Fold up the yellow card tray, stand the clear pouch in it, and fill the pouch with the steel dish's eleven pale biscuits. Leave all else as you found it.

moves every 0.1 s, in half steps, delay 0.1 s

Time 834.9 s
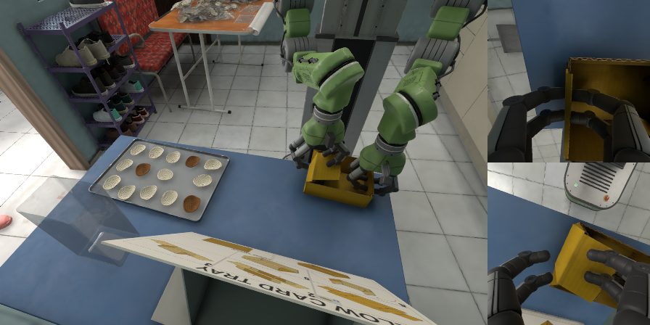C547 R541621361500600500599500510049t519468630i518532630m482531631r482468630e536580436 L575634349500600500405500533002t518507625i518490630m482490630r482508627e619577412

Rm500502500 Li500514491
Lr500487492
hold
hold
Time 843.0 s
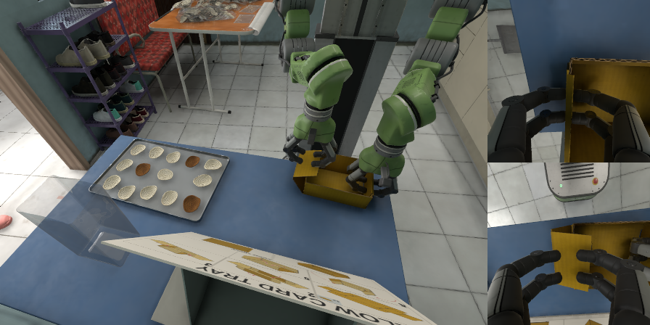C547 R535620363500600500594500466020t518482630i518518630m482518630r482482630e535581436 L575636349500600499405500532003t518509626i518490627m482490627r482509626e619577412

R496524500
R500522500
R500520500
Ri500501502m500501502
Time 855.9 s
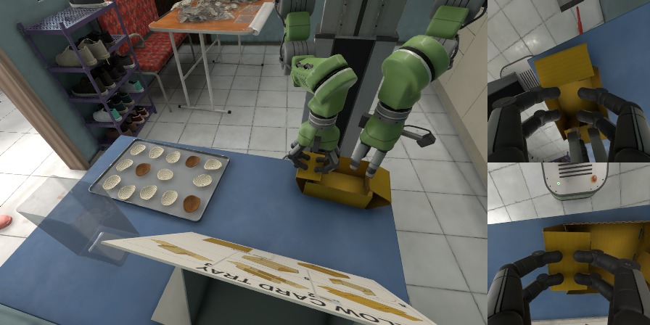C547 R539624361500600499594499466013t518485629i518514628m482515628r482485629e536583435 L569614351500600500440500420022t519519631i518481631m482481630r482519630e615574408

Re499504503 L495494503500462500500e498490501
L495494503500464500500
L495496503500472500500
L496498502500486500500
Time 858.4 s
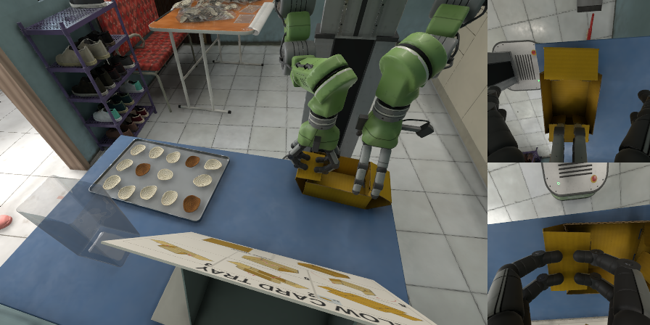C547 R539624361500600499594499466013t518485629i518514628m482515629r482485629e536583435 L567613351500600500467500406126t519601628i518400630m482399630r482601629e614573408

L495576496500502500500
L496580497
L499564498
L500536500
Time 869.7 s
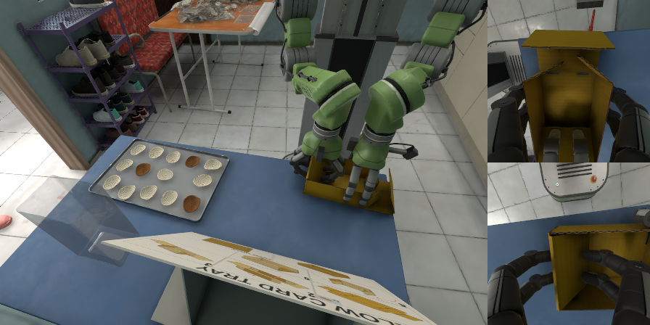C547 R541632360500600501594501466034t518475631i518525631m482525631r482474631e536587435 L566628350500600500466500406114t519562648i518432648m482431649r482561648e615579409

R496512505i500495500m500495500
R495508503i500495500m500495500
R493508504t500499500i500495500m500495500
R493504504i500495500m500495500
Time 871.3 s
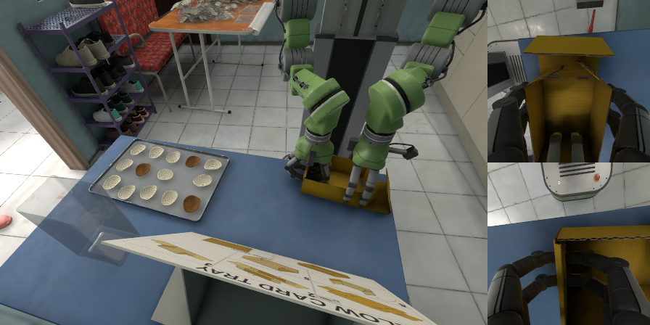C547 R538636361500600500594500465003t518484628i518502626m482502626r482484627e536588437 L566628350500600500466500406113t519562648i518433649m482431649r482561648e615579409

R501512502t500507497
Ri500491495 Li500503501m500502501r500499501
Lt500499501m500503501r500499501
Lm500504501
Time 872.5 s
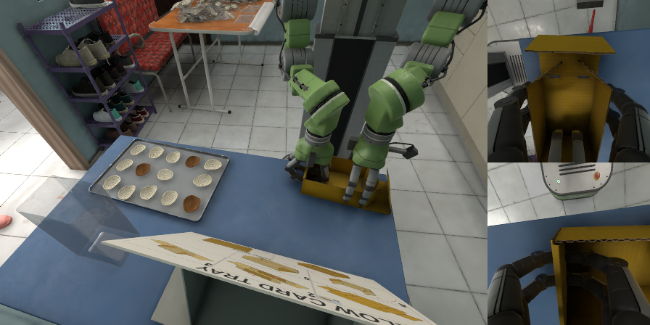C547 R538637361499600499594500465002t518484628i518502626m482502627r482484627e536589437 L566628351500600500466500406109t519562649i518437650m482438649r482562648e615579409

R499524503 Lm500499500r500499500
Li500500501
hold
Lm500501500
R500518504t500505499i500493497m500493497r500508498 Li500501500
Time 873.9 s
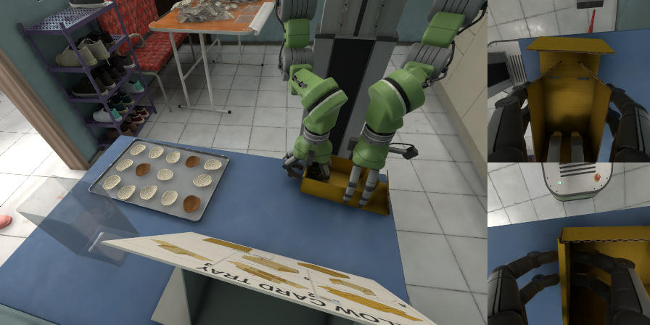C547 R537636362500600500594500465018t518478629i518512628m482511628r482478628e535588437 L566628350500600500466500406110t519562649i518436650m482438649r482562648e615579409

R499484503473508512500i500503501m500507501r500501501
R500482504466508516500m500505501r500503501
R501482506466508518500i500498501
R500482504466510518500m500500501
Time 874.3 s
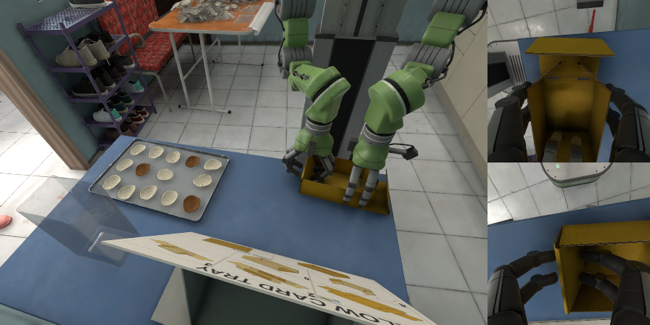C547 R536633362492598485592502461029t519478630i518523630m482523630r482477630e536590446 L566628350500600500466500406112t519562649i518435650m482438649r482562648e615579409

R501484502464510517500m500498500
R501484502464510517500i500499500
R500484504466510516500i500499500
R500484504466510516500 Li500501500
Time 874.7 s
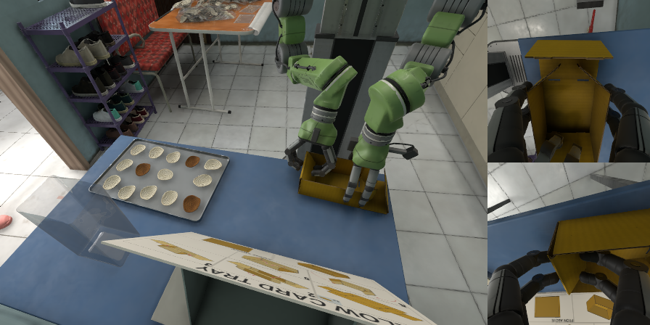C547 R536629361478590462589503454028t519478630i518523631m482523631r482478630e534591458 L566628350500600500466500406112t519562649i518435650m482438649r482562648e615579409

R501484502464508517500i500499500
R501486502465508519500
R501486502468508517500
R501490502478506510500
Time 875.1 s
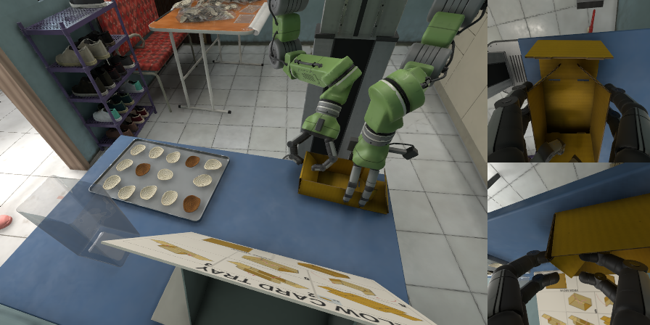C547 R535625361464575444585501448028t519478630i518522631m482522631r482478630e530591467 L566628350500600500466500406111t519562649i518435650m482438649r482562648e615579409

hold
hold
hold
Ri500497500m500497500r500503500
Ri500498500m500495500r500505500
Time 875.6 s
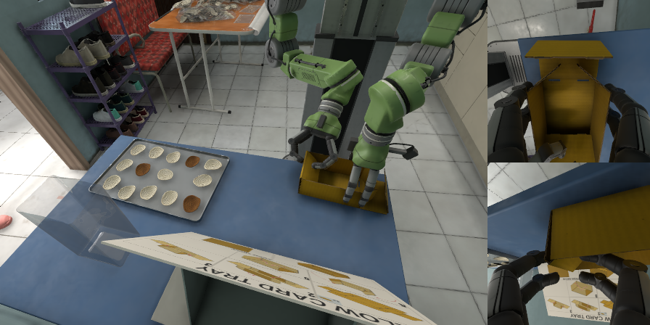C547 R535624361460567438584500445028t519478630i518522631m482522631r482478630e528591469 L566628350500600500466500406111t519562649i518435650m482438649r482562648e615579409

Ri500500499m500495500
Ri500501500m500495500r500505500
Rm500495500r500505500
Rt500501500i500499500m500499500r500501500
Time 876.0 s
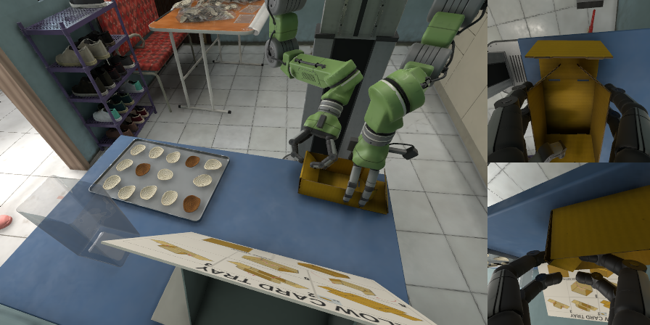C547 R535624361460567438584500445027t519478630i518521630m482517631r482483630e528591469 L566628350500600500466500406111t519562649i518435650m482438649r482562648e615579409

Rt500507497i500490495m500492495r500508495
Rt500511495i500484492m500487492r500512492
Rt500507497i500489495m500491495r500509495
Rt500506498i500493499m500493498r500506498
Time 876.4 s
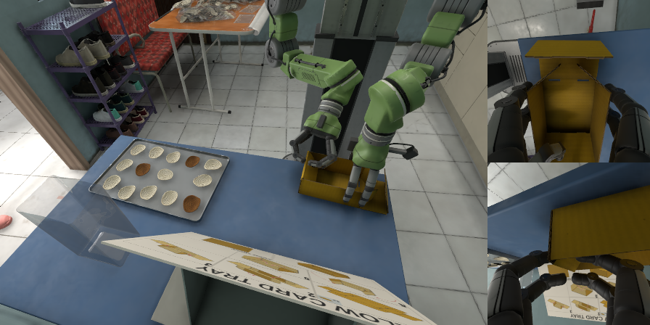C547 R535624361460567438584500445019t519481629i518517628m482511628r482489628e528591469 L566628350500600500466500406111t519562649i518435650m482438649r482562648e615579409

Rt500505500i500497502r500505500
Rm500495500
Rt500504500i500497501r500505500
Rt500503500i500498501m500496500r500504500 Lr500499500
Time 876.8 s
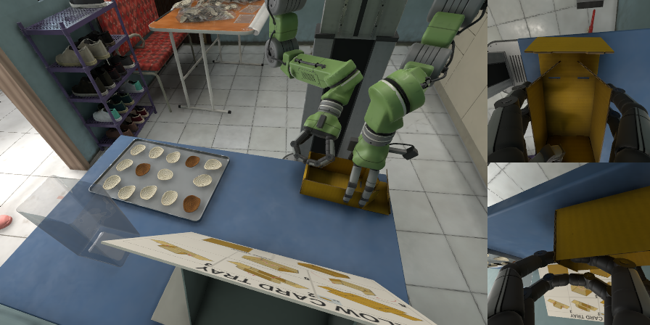C547 R535624361460567438584500446006t519488628i518509628m482506627r482494627e528591469 L566628350500600500466500406111t519562649i518435650m482438649r482562648e615579409

Rt500502500i500499501m500497500r500503500
hold
Rt500503498i500498499m500496498
Rr500504498
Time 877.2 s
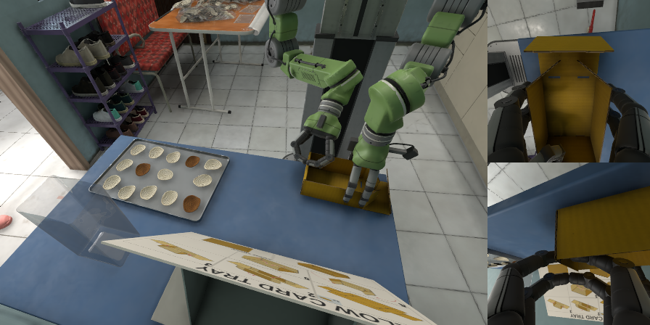C547 R535624361460567438584500446005t519488630i518509629m482506629r482494629e528591469 L566628350500600500466500406111t519562649i518435650m482438649r482562648e615579409

Rt500504498i500496499m500495498r500505498
hold
Rt500504499
Rm500494498r500505498
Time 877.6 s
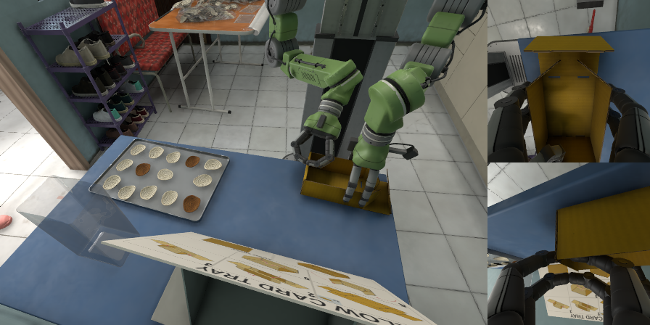C547 R535624361460567438584500446004t519489629i518509629m482506629r482494629e528591469 L566628350500600500466500406111t519562649i518435650m482438649r482562648e615579409

Lr500498500
Rt500504498i500496498m500494497r500506498 Lt500499499
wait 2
Rt500505497i500494497m500493496r500507496 Lt500500501
Rt500506497i500493497m500492495r500508495
Rt500507496i500492496m500491494r500510494 Lr500498501
Ri500490495m500489493r500511493 Lt500501500i500499500m500499500r500499501
R501502502t500508495i500489494m500488492r500512492 Lt500509499i500493498m500494499r500507500
R501506502r500513492 Lt500511498i500491497m500493498r500509499
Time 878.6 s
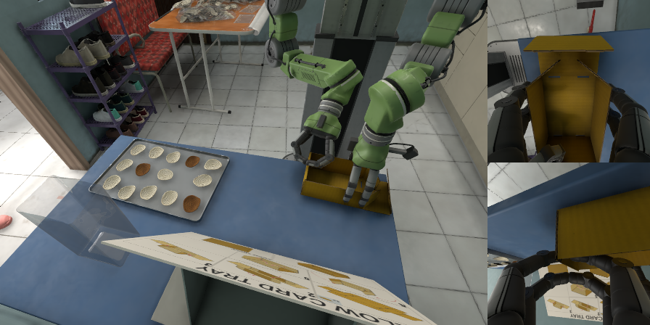C547 R535624361460567438584500446003t519490630i518509630m482506630r482494630e527591469 L566628350500600500466500406111t519562649i518435650m482438649r482562648e615579409

R501508502t500509495i500487493m500487492 Lt500510497m500493498
R499508503 Li500498499
R499514503 Lt500500499i500501499m500497499
R499520503 Lt500497501
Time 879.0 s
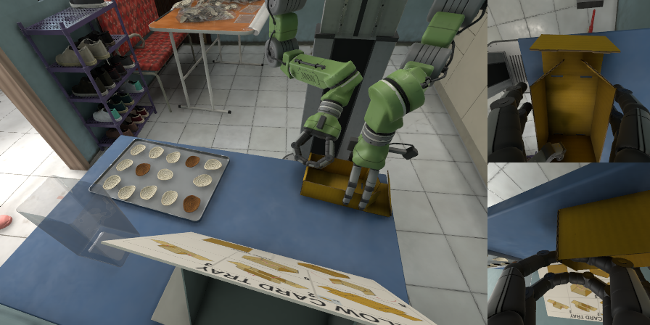C547 R535625361460567437584499446003t519490630i518509630m482506630r482494630e527591469 L566628350500600500466500406126t519574646i518427647m482430647r482571647e615579409

R499524503
R499526503
R499526503
R499526503503502501500
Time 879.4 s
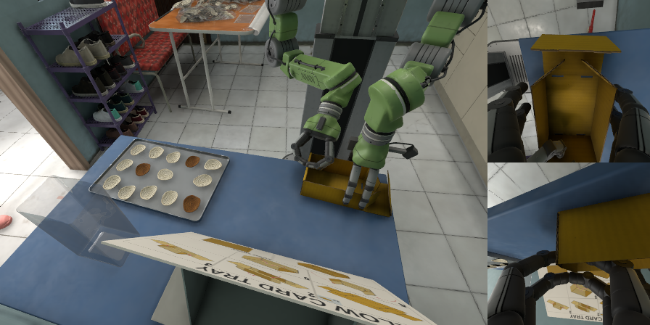C547 R535626361460567437584499446003t518490629i518509629m482506630r482494630e527591469 L566628351500600500466500406126t519572647i518429647m482429647r482571647e615579409

Lr500500499
hold
hold
Lr500501500
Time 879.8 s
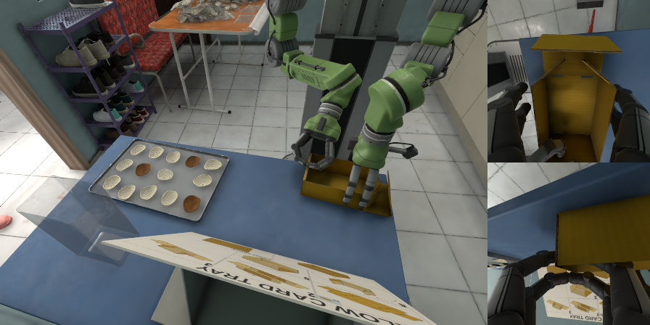C547 R535626361460567437584499446003t518490630i518509629m482506630r482494630e527591469 L566628351500600500466500406126t519571647i518429647m482429647r482571647e615579409

hold
hold
L500500496
hold
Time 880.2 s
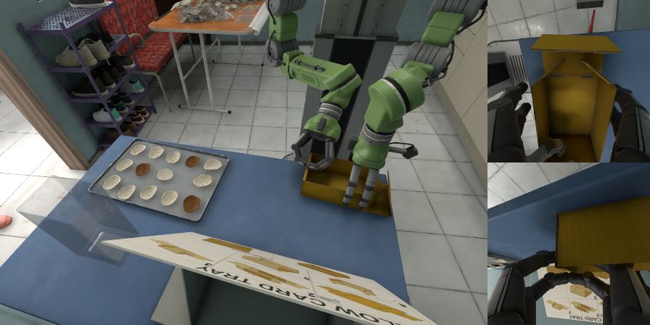C547 R535626361460567437584500446003t518489630i518509629m482506630r482494630e527591469 L566628351500600500466500406126t519571647i518429647m482429647r482572646e615579409

hold
L502500499
R497518504 L511500492
R497516504 L523500483
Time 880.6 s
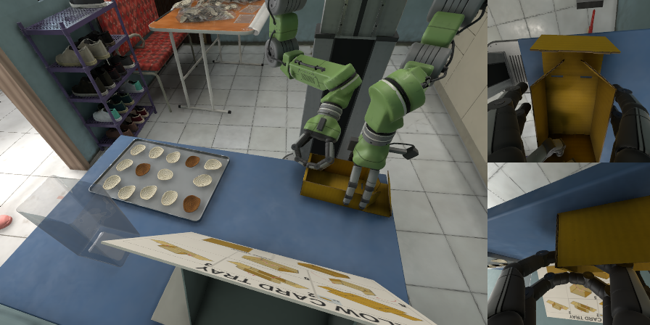C547 R535626361460567437584500446003t518489630i518509629m482506630r482494630e527591469 L567628350500600500466500406126t519571647i518429647m482429647r482572646e614579408

L527500479
L526502481
L518502488
hold
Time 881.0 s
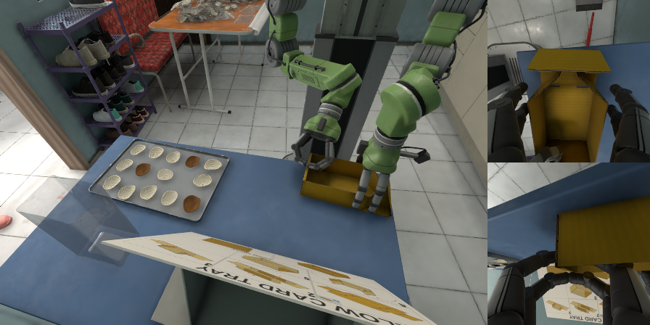C547 R535626361460567437584500446003t518489630i518509630m482506630r482494630e527591469 L572628347500600500466500406126t519571647i518429647m482429647r482572646e616579408

hold
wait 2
Lt500496500i500504500
Lt500491502i500512503
Lt500480505i500517504
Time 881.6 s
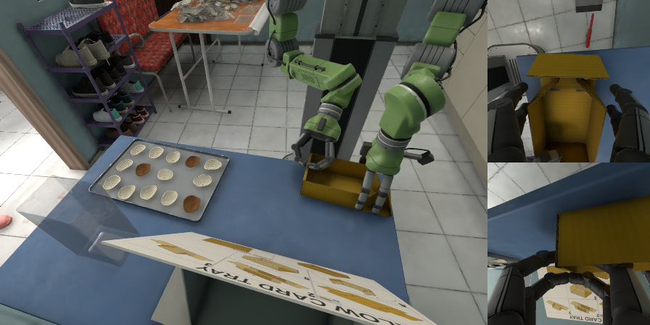C547 R535626361460567437584500446003t518490630i518509630m482506630r482494630e527591469 L572628346500600500466500406124t519570647i518430647m482429647r482572646e616579408

Lt500481504i500517503
Lt500486502i500517502
Lt500492500i500513501
Lt500494499i500511500
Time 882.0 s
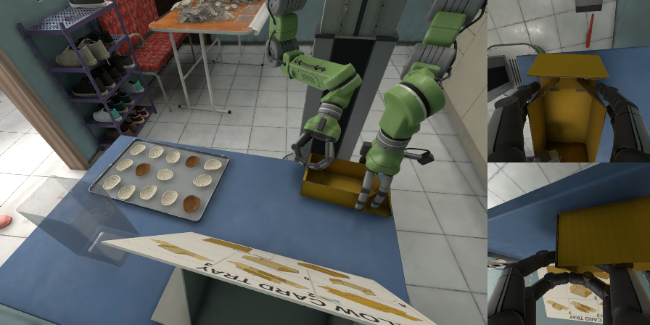C547 R535626361460567437584500446003t518490630i518509630m482506630r482494630e527591469 L572628346500600500466500406088t519551651i518447650m482429647r482572646e616579408

Lt500494499i500508499
Lt500493498i500506498
Lt500493498i500506498
Lt500493498i500507498
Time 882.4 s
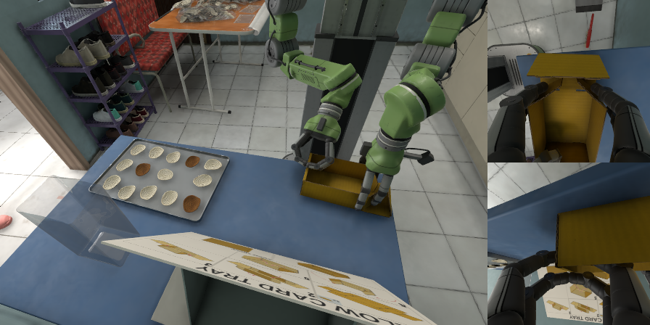C547 R535626361460567437584500446003t518490630i518509630m482506630r482494630e527591469 L572628346500600500466500406064t519541650i518461650m482429647r482572646e616579408

Lt500492497i500508498
Lt500492497i500508498
Lt499491497i500508498
Lt499491496i500506497
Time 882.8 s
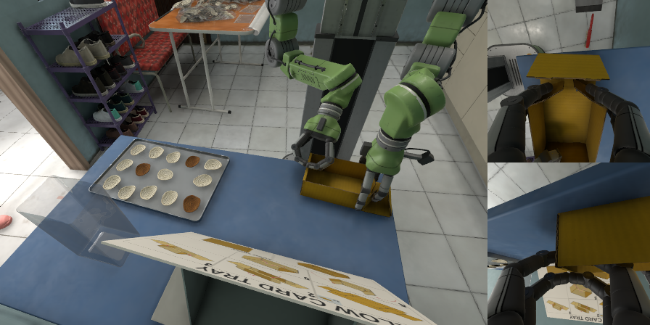C547 R535626361460567437584500446003t518490630i518509630m482506630r482494630e527591469 L572628346500600500466500406047t519532647i518469647m482429647r482572646e616579408

Lt499491496
Lt500493496i500499499
Lt501498499i500494501
Lt502506503i500493502
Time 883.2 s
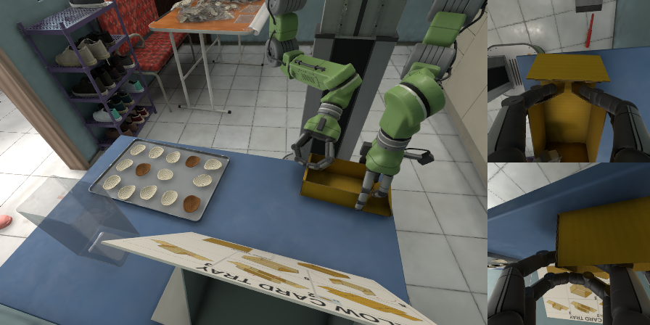C547 R535626361460567437584500446003t518490630i518509630m482506630r482494630e527591469 L572628346500600500466500406032t518522642i518474645m482429647r482572646e616579408

Lt502511505i500496502
Lt500509504i500499501
L497500499i500501500
L492500502t499501500
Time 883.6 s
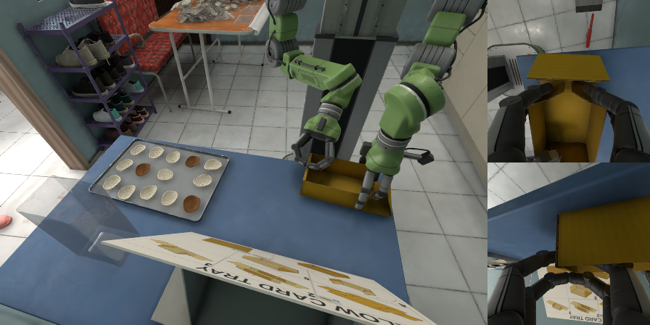C547 R535626361460567437584500446003t518490630i518509630m482506630r482494630e527591469 L572628346500600500466500406047t520530646i518468647m482429647r482572646e616579408

L488500504
L488500504t500499500i500501500
L492500502t499497499
Lt499496499
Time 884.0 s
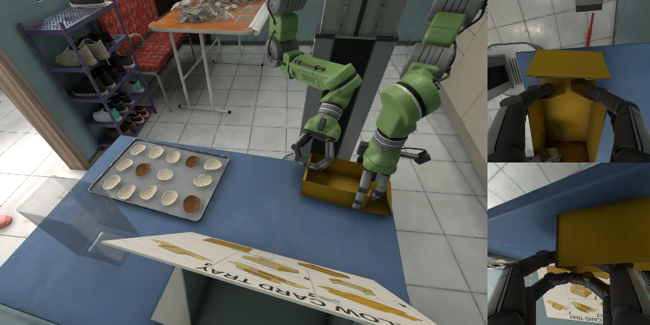C547 R535626361460567437584500446003t518490630i518509630m482506630r482494630e527591469 L571628347500600500466500406046t519531646i518469646m482429647r482572646e615579407

L498500501t499495498
Lt500495498i500500501
hold
Lt501500500
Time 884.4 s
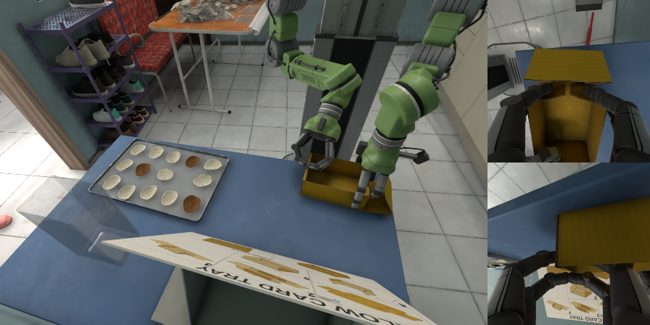C547 R535626361460567437584500446003t518490630i518509630m482506630r482494630e527591469 L570628347500600500466500406041t518526645i518469647m482429647r482572646e615579407

hold
L498496501
L494494501
L490490503
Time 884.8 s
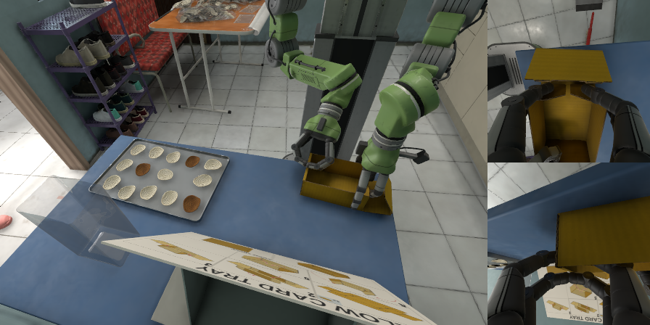C547 R535626361460567437584500446003t518490630i518509630m482506630r482494630e527591469 L570628347500600500466500406041t519526645i518469647m482429647r482572646e615579407

L487488505
L480490506
L475496509t499506503i500499499
L473500510t499509503i500498498
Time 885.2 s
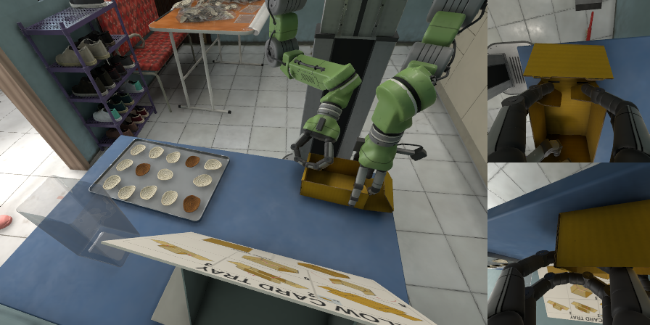C547 R535626361460567437584500446003t518489630i518508629m482505630r482494630e527591469 L568625348500600500466500406040t519526645i518470647m482429647r482572646e614578407

L476502510t498511503i500495498
L483500507t498508501i500493499
L490500503t499503500i500493500
L504500498t501496498i500495502
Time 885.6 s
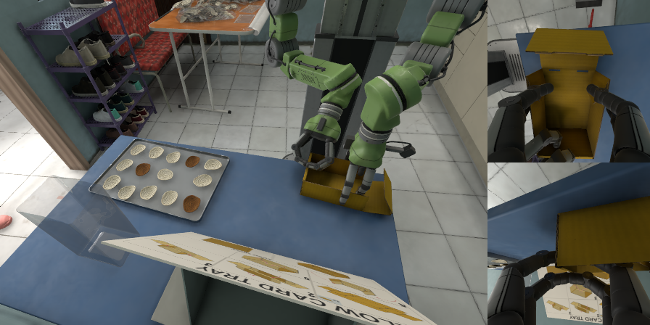C547 R535626361460567437584500446003t518489630i518509629m482505630r482494630e527591469 L563625350500600500466500406052t517536648i518468645m482429647r482572646e612578406

L515500494
L523496492t502494499i500505501
L525492491t502492498i500510500
L519482492t502490498i500511500
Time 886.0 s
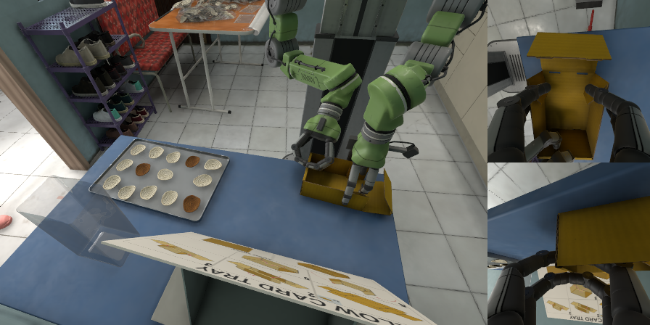C547 R535626361460567437584500446003t518489630i518509629m482505630r482494630e527591469 L565625349500600500466500406050t518531646i518466647m482429647r482572646e613578407

L512468496t500497499i500506500
L507454496t499504501i500498500
L504458498t499507502i500495500
L502478499i500495500
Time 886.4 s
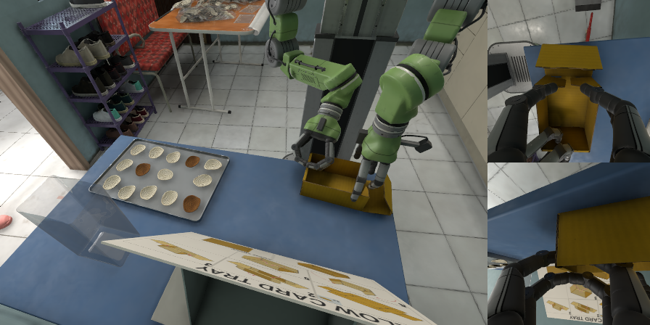C547 R535626361460567437584500446003t518489630i518509629m482505630r482494630e527591469 L568618348500600500466500406035t519525645i518474647m482429647r482572646e614575406

Lt499503501
Li500498500
R500500500500500500500 Lt500501500
L500500500
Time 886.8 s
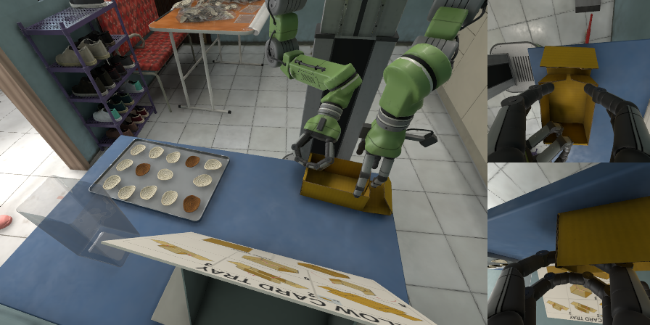C547 R535626361460567437584500446003t518489630i518509629m482505630r482494630e527591469 L569616348500600500466500406045t518531647i518470647m482429647r482572646e614574406

Rt500508496i500487492
hold
hold
R497510504 L502486504
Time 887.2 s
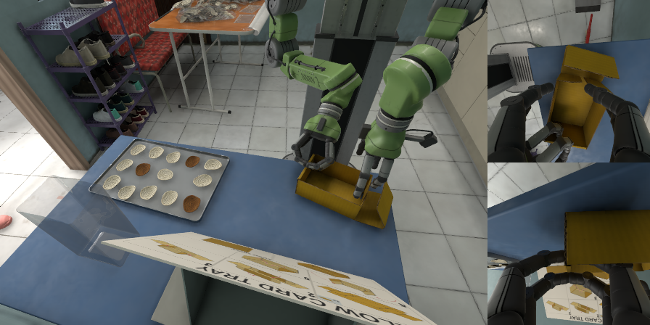C547 R535626360460567437584500446002t519491629i518509630m482505630r482494630e527591469 L569616347500600500466500406046t519531646i518469647m482429647r482572646e614574406

R497518506501502502500 L503476505
R497518506501502502500 L503480505
R497518506
hold
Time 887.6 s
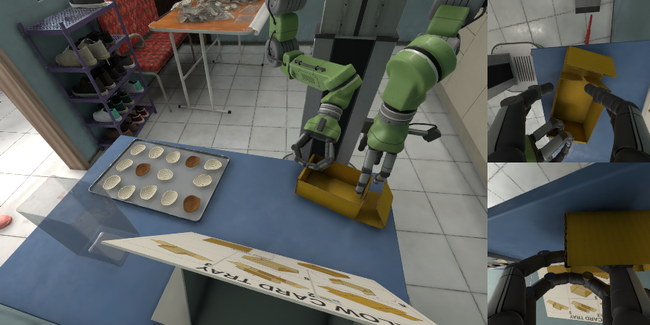C547 R535626360460566437584499446002t518491629i518509630m482505630r482494630e528591469 L569612348500600500466500406046t519531646i518469647m482429647r482572646e614572406

hold
hold
hold
L498500501
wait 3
Lt500502501i500498500
Lt500513503i500488502m500499500r500501500
Lt500528503i500472503m500498500
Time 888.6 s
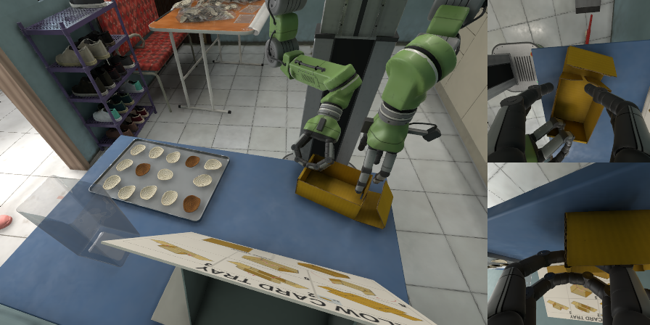C547 R535626360460566437584499446002t518491629i518509630m482505630r482494630e527591469 L569612348500600500466500406046t519531646i518469647m482429647r482572646e614572406

Lt500533500i500467500m500498500r500502500
Lt500529497i500470497m500498500
Lt500516497
Rr500512492 Lt500507498
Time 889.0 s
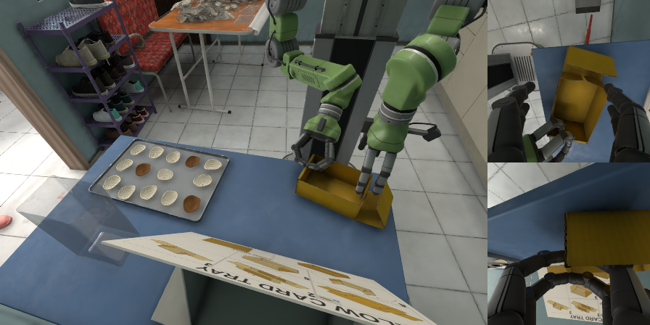C547 R535626360460566437584499446002t518491629i518509630m482505630r482494630e527591469 L569612348500600500466500406108t519563649i518439649m482427647r482574646e614572406

Rm500489492r500511492
hold
Rr500512492 L499498498499508503500t500492500i500506500m500506500r500494500
L503498496497524506500t500487500i500511500m500512500r500488500
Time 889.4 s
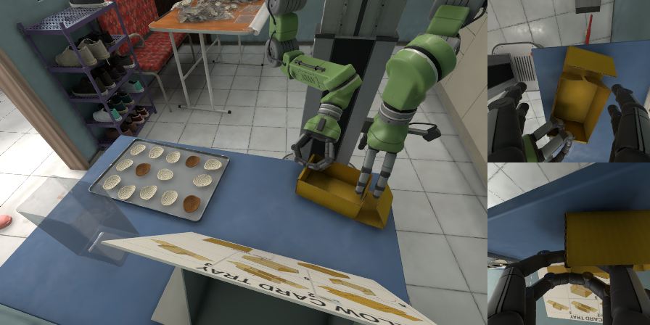C547 R535626360460567437584499446002t518491629i518509630m482505629r482494630e527591469 L569612348500600500466500406126t519574647i518427647m482426647r482574646e614572406

Rm500488493 L503500494496534509500t500488500i500511500m500512500r500488500
Rm500489493r500511492 L503500494498536508500t500492500i500511500m500511500r500489500
Rm500488493r500512493 L502500492498536508500t500495500i500511500m500511500r500488500
L502500492498536508500t500496500i500510500m500510500r500489500
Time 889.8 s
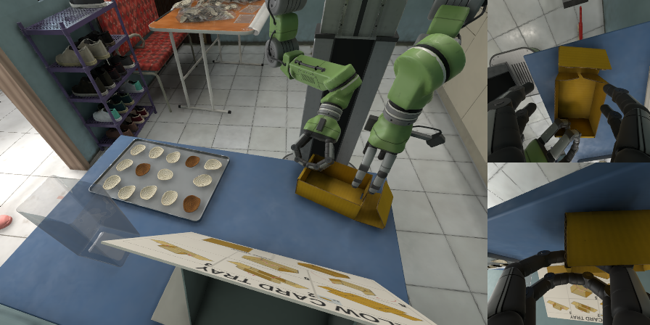C547 R535626360460567437584499446002t518491629i518509630m482505629r482494629e528591469 L569612347495600499447496415104t519560647i518440647m482440647r482561647e615573407

L504498491496536509500t500495500i500504500m500504500r500495500
L504498491496536509500t500493500i500503500m500504500r500497500
L503500494498536508500t500500501i500506500m500507500r500493500
L503500494498536508500t500491501i500523499m500523499r500477499
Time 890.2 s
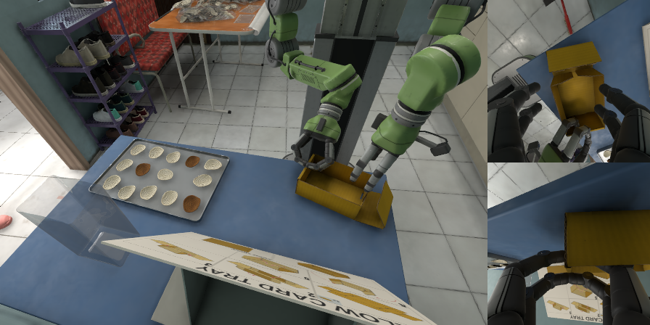C547 R535626360460567437584499446002t518491629i518509630m482505629r482494629e528591469 L570612345488599498427490432089t519553647i518448647m482448647r482551647e617573407

L503500494498536508500t500499500i500500499m500500499r500501500
L502500492498536508500t500498499i500494500m500494500r500507500
L502500492498536508500i500489500
L502498492497536511500m500495500
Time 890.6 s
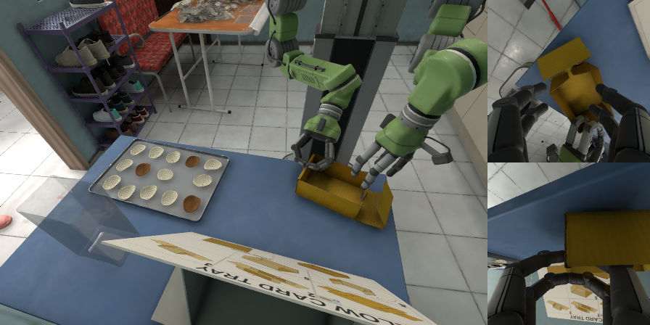C547 R535626360460567437584499446002t518491629i518509630m482505629r482494629e528591469 L570612344482598501413485454079t519550647i518455647m482455647r482545647e618573407

L502498492497536511500
L502500492496536509500
L502500492498536508500
L503500494498536508500
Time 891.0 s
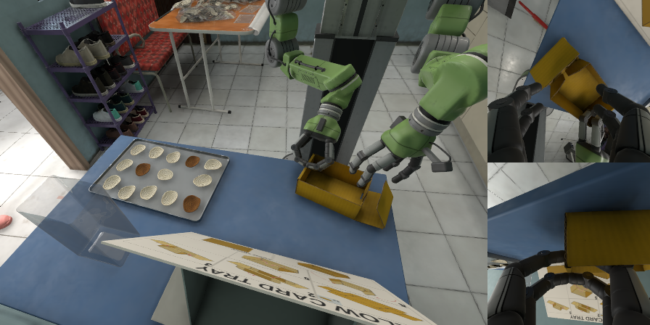C547 R535626360460567437584499446002t518491629i518509630m482505629r482494629e528591469 L571612342476597504405477479083t519550647i518450647m482450647r482550647e619572405

L502500492498536508500
L502500492496536509500
L502500492496536509500
L503502494498536508500
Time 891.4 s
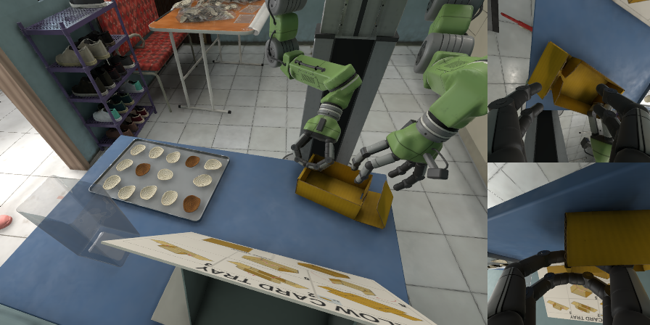C547 R535626360460567437584499446002t518491629i518509630m482505629r482494629e528591469 L571612340472596509404471505083t519550647i518450647m482450647r482550647e619571403

L503502494498538508500
L503500494498536508500
L503502494498536508500
L502502495496536509500
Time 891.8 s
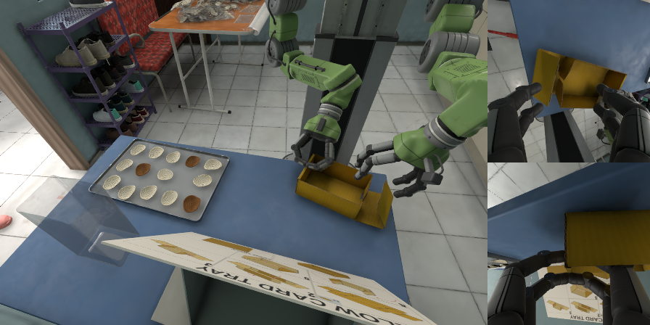C547 R535626360460567437584499446002t518491629i518509630m482505629r482494629e528591469 L572612339469594515411466531083t519550647i518450647m482450647r482550647e619569399

L506506490500530513500
L513514482508520519500
L520524478513510525500
L525534480518502529500
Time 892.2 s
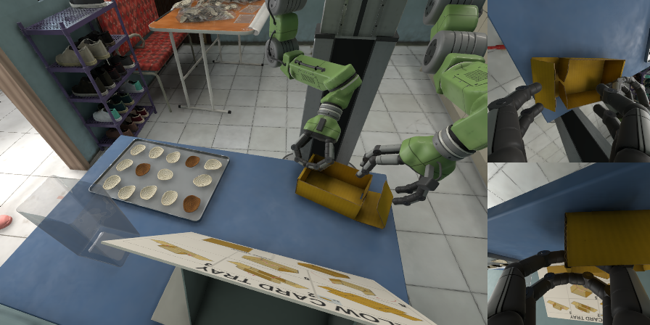C547 R535626360460567437584499446002t518491629i518509630m482505629r482494629e528591469 L573614337465590524424457549083t519550647i518450647m482450647r482550647e619567395

L524544485517498527500
Re499498503 L515554490512498518500e514532479
Re499496503 L507546496505500509500e506542490
L502522499
